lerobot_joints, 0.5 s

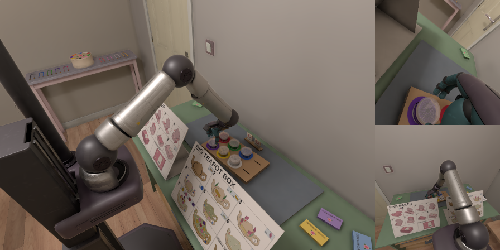R joints -4 61 -4 80 57 49 -124, 588 130 83, 0 0 -100, 12 99 0, 53, tips 15 12 124, 24 81 126, 6 80 125, -10 40 66, -21 39 59. Torso joints 779. Base. Camera 113 -509 816, 36 70 -62, 86 -50 -7
{"j1.pos": -4.0, "j2.pos": 61.4, "j3.pos": -3.7, "j4.pos": 79.5, "j5.pos": 57.5, "j6.pos": 49.3, "j7.pos": -123.5, "grip.pos": 55, "thumb_x.pos": 14.7, "thumb_y.pos": 12.5, "thumb_z.pos": 124.4, "index_x.pos": 23.6, "index_y.pos": 80.6, "index_z.pos": 125.5, "middle_x.pos": 6.3, "middle_y.pos": 80.5, "middle_z.pos": 125.3, "ring_x.pos": -9.6, "ring_y.pos": 40.2, "ring_z.pos": 65.9, "little_x.pos": -21.1, "little_y.pos": 38.6, "little_z.pos": 59.3, "t1.pos": 778.9, "forward.pos": 0.0, "left.pos": 0.0, "turn_left.pos": 0.0}

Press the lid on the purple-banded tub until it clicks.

{"j1.pos": -4.0, "j2.pos": 61.3, "j3.pos": -3.8, "j4.pos": 79.5, "j5.pos": 57.5, "j6.pos": 49.3, "j7.pos": -123.5, "grip.pos": 38, "thumb_x.pos": 14.8, "thumb_y.pos": 20.0, "thumb_z.pos": 124.4, "index_x.pos": 23.6, "index_y.pos": 70.9, "index_z.pos": 125.6, "middle_x.pos": 6.3, "middle_y.pos": 70.7, "middle_z.pos": 125.3, "ring_x.pos": -9.7, "ring_y.pos": 40.2, "ring_z.pos": 66.2, "little_x.pos": -20.8, "little_y.pos": 38.7, "little_z.pos": 59.3, "t1.pos": 778.9, "forward.pos": -0.1, "left.pos": 0.0, "turn_left.pos": 0.0}
